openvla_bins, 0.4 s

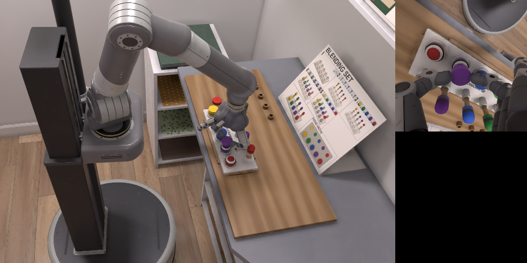R 105 34 1375, -9 66 74, -68 -59 44, 32, tips 0 -29 158, 30 107 171, 0 26 159, -30 101 174. Base. Camera 1098, 7 -68 -73

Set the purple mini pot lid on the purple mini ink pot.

128 132 133 128 128 128 28 128 128 128 128 128 128 128 128 128 128 128 128 128 128 128
